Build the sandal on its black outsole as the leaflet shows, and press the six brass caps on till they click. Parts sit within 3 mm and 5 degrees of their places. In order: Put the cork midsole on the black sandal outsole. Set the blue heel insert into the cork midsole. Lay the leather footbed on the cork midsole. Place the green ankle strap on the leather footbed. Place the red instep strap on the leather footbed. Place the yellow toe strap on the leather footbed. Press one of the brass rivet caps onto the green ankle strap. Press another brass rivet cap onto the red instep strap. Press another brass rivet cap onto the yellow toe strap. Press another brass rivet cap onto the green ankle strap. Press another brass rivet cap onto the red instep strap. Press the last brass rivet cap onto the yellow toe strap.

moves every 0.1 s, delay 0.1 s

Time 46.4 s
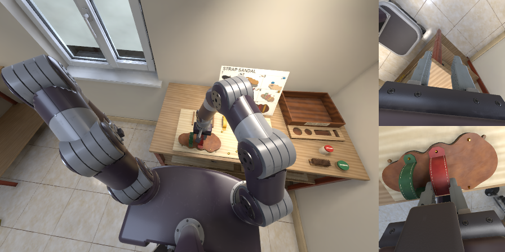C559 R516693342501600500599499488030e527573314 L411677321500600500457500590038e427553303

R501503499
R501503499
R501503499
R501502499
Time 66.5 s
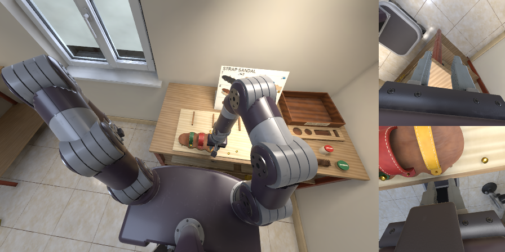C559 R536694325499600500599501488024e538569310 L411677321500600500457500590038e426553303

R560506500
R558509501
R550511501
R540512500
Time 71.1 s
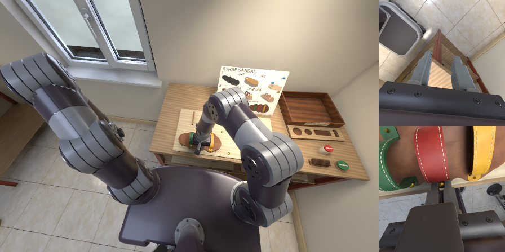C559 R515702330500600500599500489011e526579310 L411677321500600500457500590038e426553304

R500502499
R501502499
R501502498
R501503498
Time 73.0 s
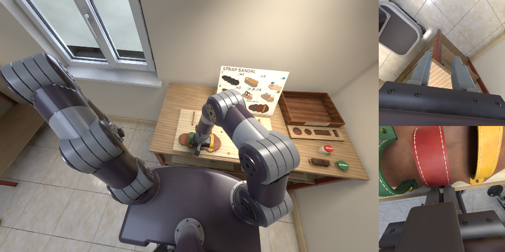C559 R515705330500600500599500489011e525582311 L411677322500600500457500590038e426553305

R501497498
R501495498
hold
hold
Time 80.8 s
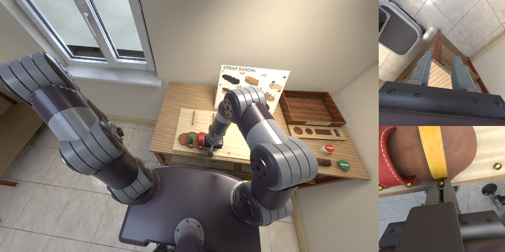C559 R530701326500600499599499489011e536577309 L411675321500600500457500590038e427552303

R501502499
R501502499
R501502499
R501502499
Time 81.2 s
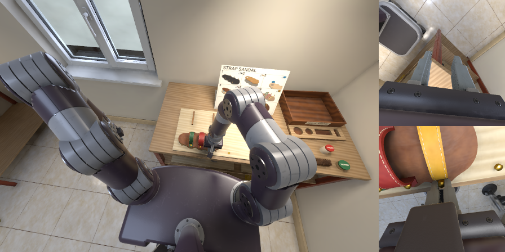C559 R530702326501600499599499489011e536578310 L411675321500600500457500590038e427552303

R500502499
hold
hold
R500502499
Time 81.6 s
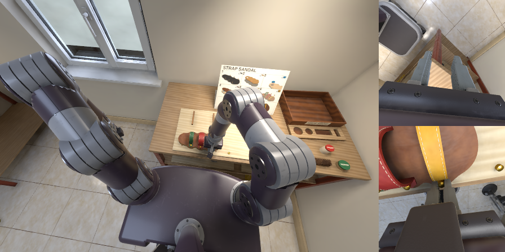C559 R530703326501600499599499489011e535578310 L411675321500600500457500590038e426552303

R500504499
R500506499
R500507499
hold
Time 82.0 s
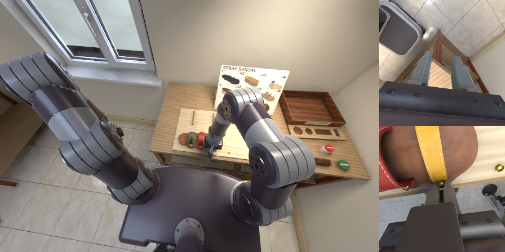C559 R530703327501600500599499489012e535579311 L411675322500600500457500590038e426552304

hold
R500502499
R500500499
R500497500
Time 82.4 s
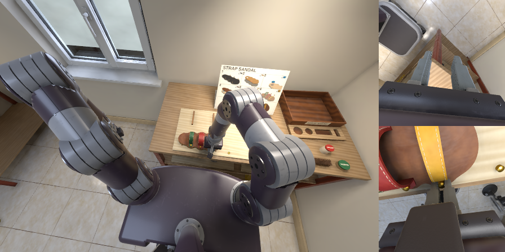C559 R530704326500600499599499489012e535579311 L411675321500600500457500590038e426552303

R500495500
R500495499
hold
hold
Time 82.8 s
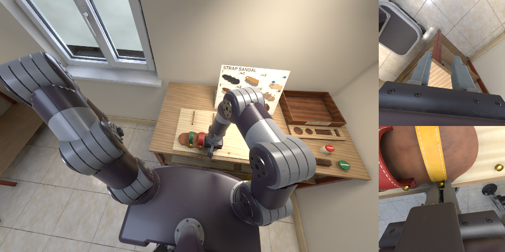C559 R530702326501600499599499489012e536578310 L411675321500600500457500590038e427552303

hold
R501501499
R501504499500500500513e500505498 Le500500501
hold
hold
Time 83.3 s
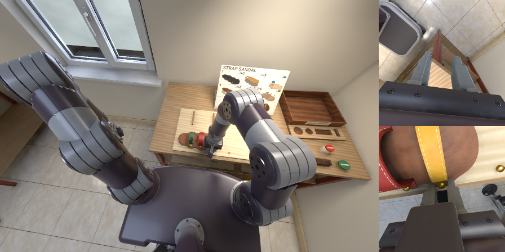C559 R530704326501600499599499489025e536579310 L411675321500600500457500590038e426552303

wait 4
R501500499
hold
hold
R502491496
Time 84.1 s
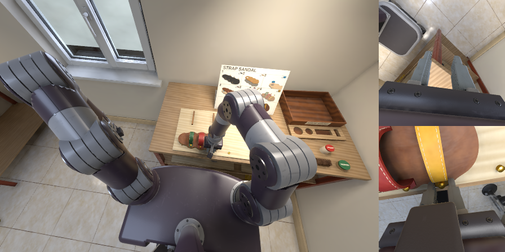C559 R530704326501600499599499489025e536579310 L411675321500600500457500590038e427552303

R506483494500497500500
R517483490500485500500
R530487488500472500500
R539494492500464501500
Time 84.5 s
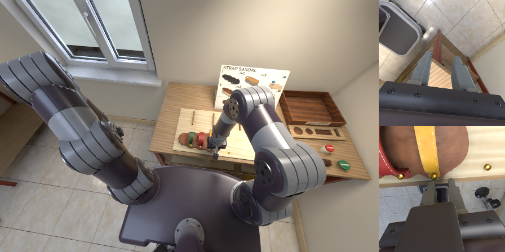C559 R536697323501600499600499505025e539574307 L411675321500600500457500590038e427552303

R543501497500461501500
R542505501500463500500
R538507501500468499500
R528506500500479499500
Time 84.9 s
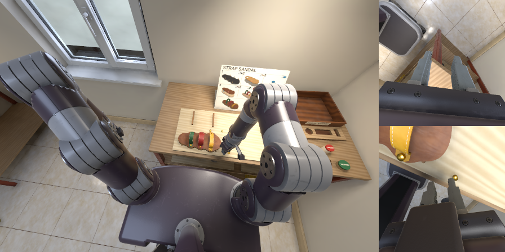C559 R553698323500600499582500557025e552573309 L410675321500600500457500590038e426552303

R518505500500490499500
R509502500
hold
R501499500500500500500
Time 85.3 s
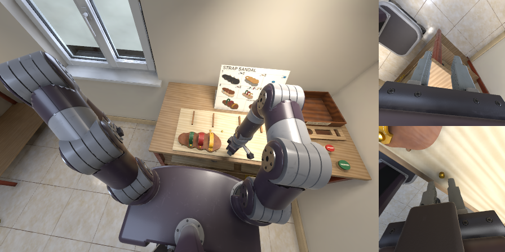C559 R560700323501600499573500569025e558575310 L410675321500600500457500590038e426552303

hold
hold
R501507499
R501514499
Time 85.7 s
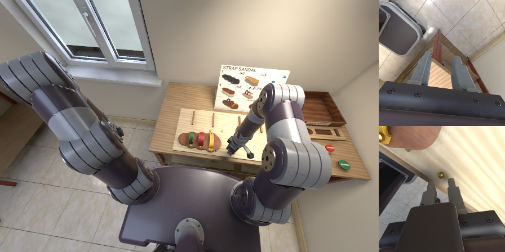C559 R560701323501600499573500569025e558575311 L411675321500600500457500590038e426552303

R501516499
R501514499
R501510499
R500506499
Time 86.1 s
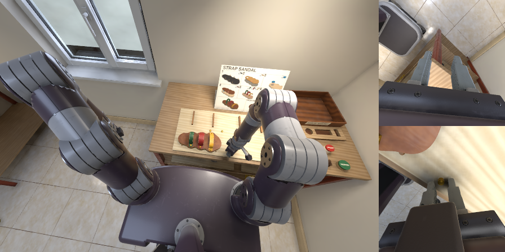C559 R560708323501600499573500569025e559581312 L410675321500600500457500590038e426552303

R500503499
hold
hold
R500499499500500500476
hold
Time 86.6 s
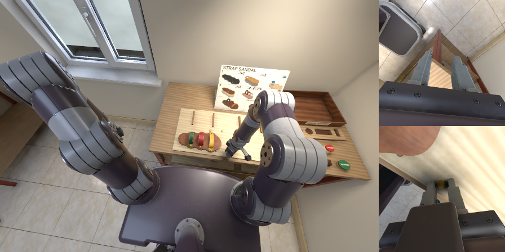C559 R560709323501600499573500569025e559583313 L411675321500600500457500590038e426552303

hold
hold
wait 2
R495488502500497500500
R488475507501492500500
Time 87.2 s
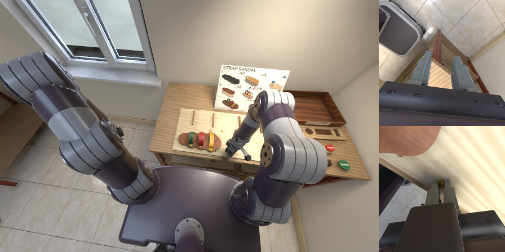C559 R560709323501600499573500569011e559583312 L411675321500600500457500590038e426552303

R478470514500480500500
R469470518500469500500
R465471521500463501500
R464474521499461501500
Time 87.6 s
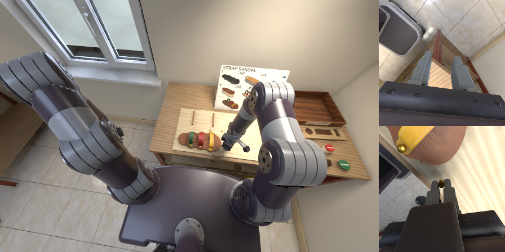C559 R551697329502600500550499586011e551572311 L411675321500600500457500590038e426552303

R464476521499460501500
R464478522500460501500
R464480522500460501500
R464482521500460501500
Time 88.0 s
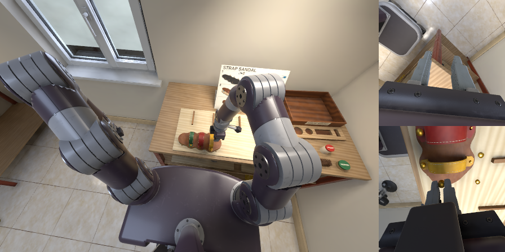C559 R535686339502600500492500600011e540566309 L411675321500600500457500590038e426552303

R465485521500461501500
R467489520500461501500
R468494520500460501500
R469501519500461501500
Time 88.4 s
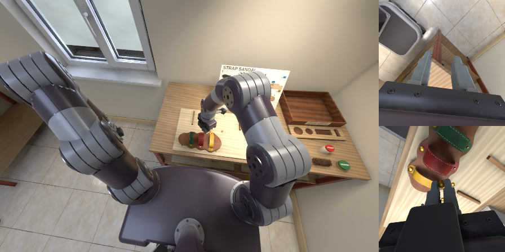C559 R519680348502600500437501577011e532566310 L411675321500600500457500590038e427552303

R471513517500462501500
R474525515501465501500
R483535510501477501500
R492540504501490501500
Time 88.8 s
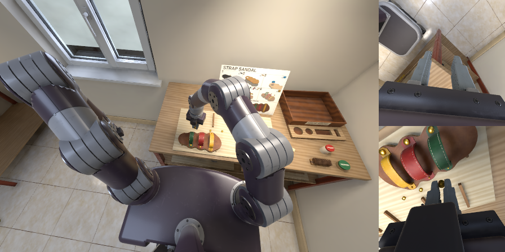C559 R506685356501600500405501530011e524575315 L411675321500600500457500590038e427552303

R498534501
R501523499501499500500
R501511498
hold
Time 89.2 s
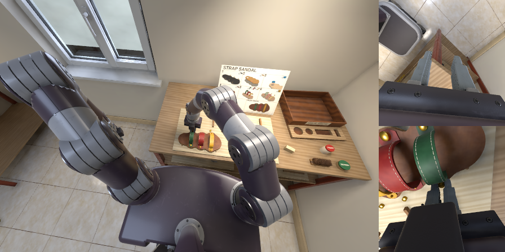C559 R504700357501600501402501521011e521587319 L411675321500600500457500590038e427551303

hold
hold
R500500500
R500501500
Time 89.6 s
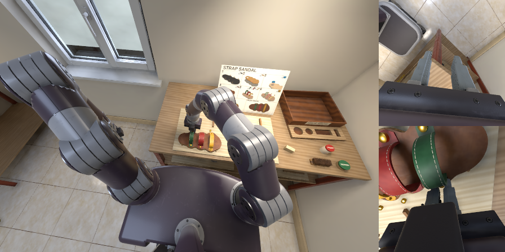C559 R504701357501600501402501521011e521588319 L411675321500600500457500590038e427552303

R500502499
R500502499
R501501499
R501502499
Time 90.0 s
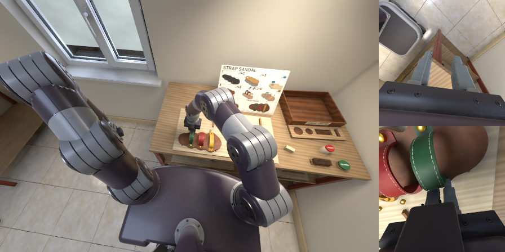C559 R503702357501600501402501521011e521589319 L411675321500600500457500590038e427552303

hold
R500501499
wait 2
R501502499
R501504499
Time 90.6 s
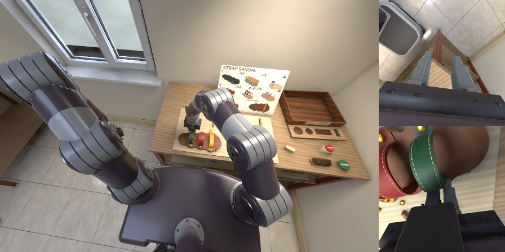C559 R503703357501600501402501521011e521589320 L411675321500600500457500590038e427552303

R501506499
R500507499
R500507499
hold
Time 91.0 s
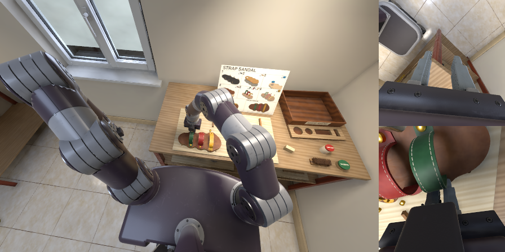C559 R503703358501600501402501521011e521590321 L411675322500600500457500590038e426552304

R500504499
R500501499
R500499499
R500496499
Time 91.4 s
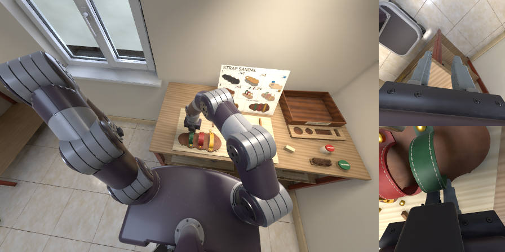C559 R503703357501600501402501521011e521590320 L411675321500600500457500590038e426552303

hold
hold
hold
hold
R501500499
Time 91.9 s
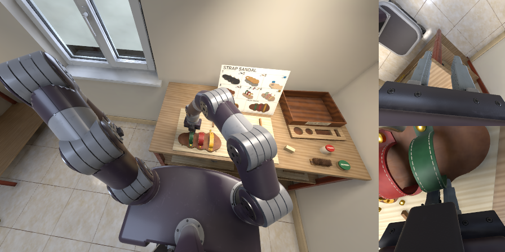C559 R503702357501600501402501521011e521589319 L411675321500600500457500590038e427551303

R501501499500500500513
hold
hold
hold
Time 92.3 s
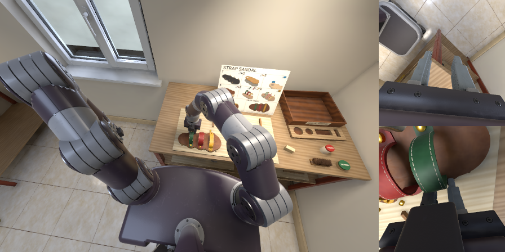C559 R503703357501600501402501521024e521589320 L411675321500600500457500590038e427551303

hold
hold
R502493502
R507486505
R520485509500502500500
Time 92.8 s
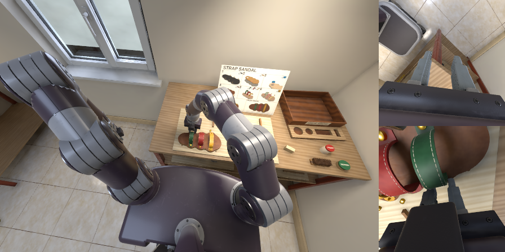C559 R504701358501600501402501521024e521589320 L411675321500600500457500590038e427552303

R534487512499503500500
R544491510499504501500
R549497506499504500500
R543502503499504500500
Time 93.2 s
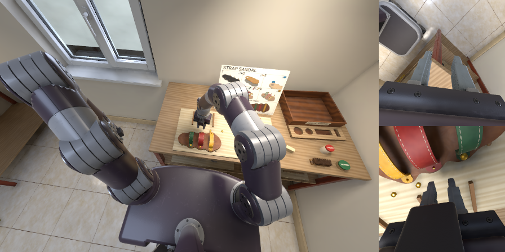C559 R520696363500600500403500526024e530585322 L411675321500600500457500590038e427552303

R534506501
R523508500500501499500
R513507500
R506504500
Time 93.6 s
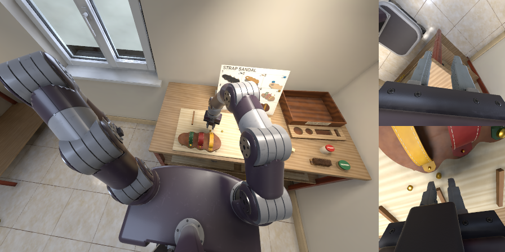C559 R532699364500600499404501529024e539586324 L410675321500600500457500590038e426552303

hold
hold
hold
R501506498
R501513497
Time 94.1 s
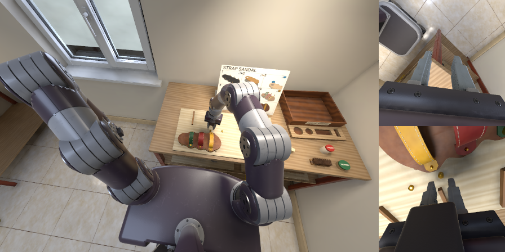C559 R533700364501600499404501529024e540587325 L411675321500600500457500590038e426552303

R501516498
R501515498
R501510499
R501506499
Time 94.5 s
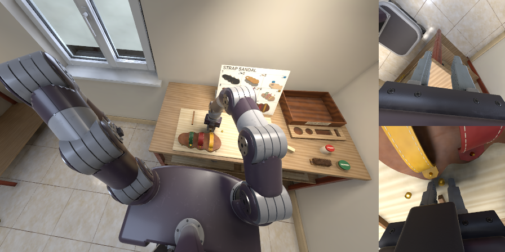C559 R533707364501600499404501529024e540592326 L411675321500600500457500590038e426552303

hold
hold
R500499499500500500476
hold
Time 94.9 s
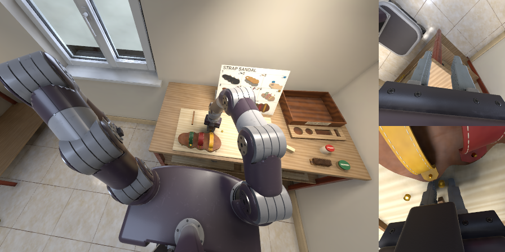C559 R533708364501600499404501529024e540593326 L411675321500600500457500590038e426552303

R501500499
hold
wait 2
R499492499
R495484498
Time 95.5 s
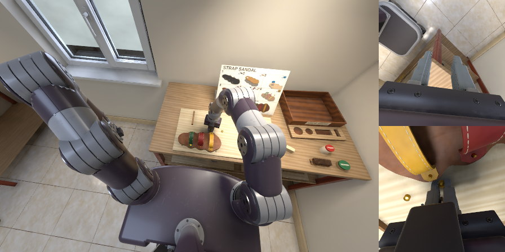C559 R533709364501600499404501529011e540593326 L411675321500600500457500590038e427552303

R482480497500498500500
R470480495500495501500
R469485490500495501500
R474492486499496501500
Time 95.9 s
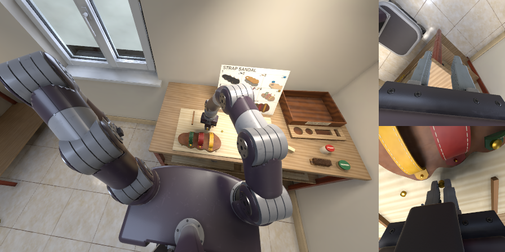C559 R525701362501600499403501525011e535587324 L410675321500600500457500590038e426552303

R484499485499497501500
R493502487
hold
R500500497
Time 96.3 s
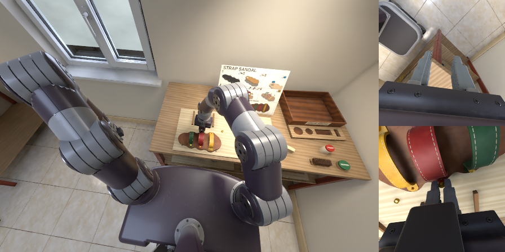C559 R518700357500600499402500521011e530585321 L411675321500600500457500590038e427552303

hold
hold
R501500499
R501501499
R501502499
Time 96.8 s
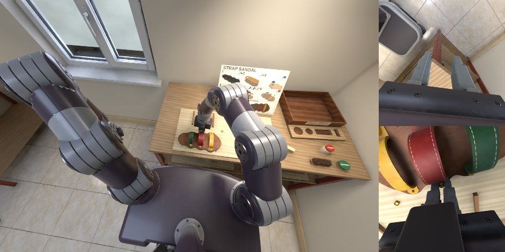C559 R518700356500600499402500521011e530585321 L411675321500600500457500590038e427552303

R501503499
R501503499
R500502498
R500502498
